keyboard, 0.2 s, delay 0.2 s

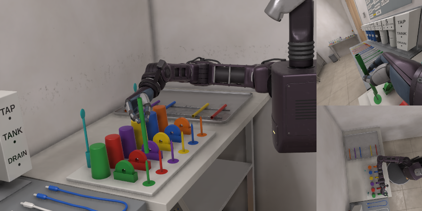R -76 358 1067, 24 53 -81, -96 2 -27, 1, tips 13 31 104, 13 50 105, 6 37 54, -9 35 48, -18 34 44. Base. Camera 555, -3 29 96, 100 9 0

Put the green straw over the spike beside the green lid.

-
